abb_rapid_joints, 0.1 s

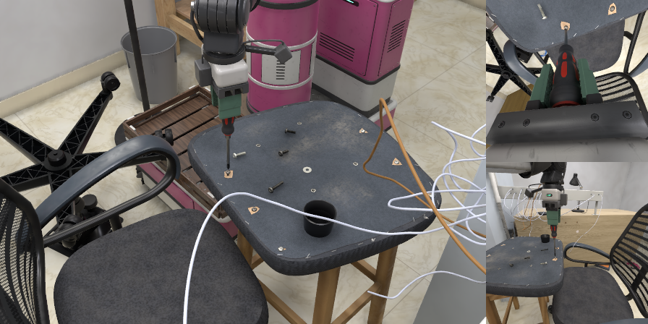R joints -37 98 114 114 0 -98 -121, 549 456 841, 0 0 -100, 38 93 0, 30. Camera 1015 1031 1399, -48 -55 -69, -75 67 -1
MoveAbsJ [-36.8,97.9,114.4,114.2,-0.1,-98.0,-121.1], vmax, fine, tool0;
g_MoveTo 30.1;

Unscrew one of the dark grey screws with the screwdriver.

MoveAbsJ [-36.8,97.9,114.8,114.7,-0.1,-98.2,-90.6], vmax, fine, tool0;
g_MoveTo 0.0;
